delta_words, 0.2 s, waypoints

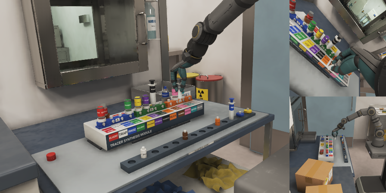R 111 205 892, 0 100 0, -61 0 79, 5, tips 13 28 104, 20 45 105, 5 47 106. Base. Camera 1145, -2 25 97, 100 7 0

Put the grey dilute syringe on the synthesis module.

R right 36 away 59 tipaway 0 close 5t500515495i498495498m500491495 B500500500
